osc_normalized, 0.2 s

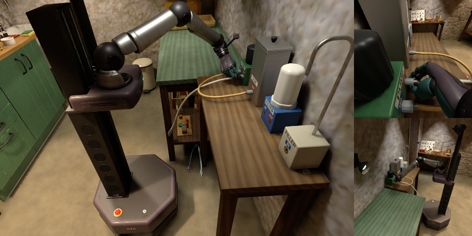R 651 242 845, 59 -17 -79, -27 -96 1, 7, tips 11 41 121, 23 67 127, 3 58 125, -11 43 56, -22 42 51. Base. Camera 333 -790 1402, -3 78 -62, 100 -2 -7

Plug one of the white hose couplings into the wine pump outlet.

[-0.038, -0.013, -0.016, 0.000, 0.000, 0.000, 1.00, 0.000, 0.000, 0.000, 0.000, 0.000, 0.000, 0.000, 0.000, 0.000, 0.000, 0.000, 0.000, 0.000, 0.000, 0.000, 0.000, 0.000, 0.000]
